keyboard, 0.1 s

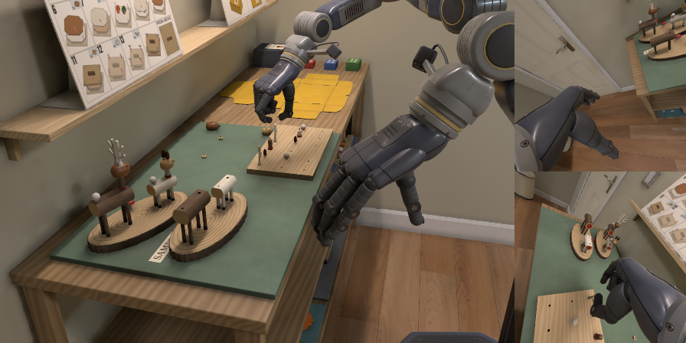R 26 428 1085, -7 100 -7, -79 -9 -61, 11, tips 17 28 106, 18 65 107, 6 44 74, -10 40 66, -22 39 59. L 124 332 512, 0 100 0, 99 0 12, 96, tips 15 12 123, 21 -106 124, 4 -106 125, -13 -107 122, -28 -104 102. Base. Camera 565, -2 45 89, 100 3 0

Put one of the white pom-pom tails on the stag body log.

R> d5 f8 w8 x2
